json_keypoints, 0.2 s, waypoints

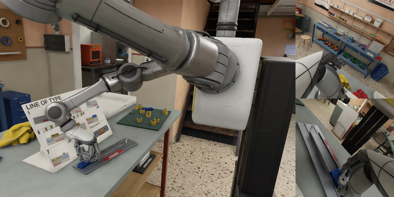R 542 114 44, 0 1 -100, -97 -26 0, 30, tips 15 27 134, 26 74 136, 7 74 136, -11 43 71. L 582 102 588, 43 -70 -57, -80 -59 11, 104, tips 9 10 133, 25 -112 135, 6 -113 135, -11 -113 131. Base. Camera 59 791 542, 30 -91 -27, -94 -33 4
{"right": {"points": [542.2, 113.2, 164.1, 566.2, 120.2, 44.1, 517.5, 107.3, 44.2], "thumb": [14.7, 27.2, 134.3], "index": [25.7, 73.8, 135.6], "middle": [6.9, 73.9, 135.5], "ring": [-10.6, 43.3, 71.1]}, "left": {"points": [529.8, 186.4, 655.8, 532.4, 66.1, 594.6, 631.5, 138.8, 581.0], "thumb": [8.8, 9.9, 133.1], "index": [24.9, -112.5, 134.8], "middle": [6.5, -112.5, 135.3], "ring": [-11.4, -113.3, 131.3]}, "base": [0.0, 0.0, 0.000]}

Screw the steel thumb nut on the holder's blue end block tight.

{"right": {"points": [542.3, 113.1, 163.8, 566.6, 119.8, 43.8, 517.5, 106.7, 43.9], "thumb": [15.0, 27.3, 134.3], "middle": [6.9, 73.1, 135.6], "ring": [-10.6, 43.3, 71.2]}, "left": {"points": [530.4, 185.6, 655.6, 533.0, 65.3, 594.3, 632.1, 138.0, 580.7]}}
